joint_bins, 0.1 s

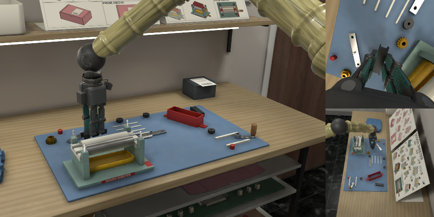R joints 159 56 -27 86 -44 -50 -46, 545 -860 71, 1 0 -100, -39 92 0, 22. Torso joints 601. Base. Camera 653 220 562, -28 -89 -37, -96 29 3

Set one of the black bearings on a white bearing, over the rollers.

132 119 126 136 133 130 102 31 128 128 128 128
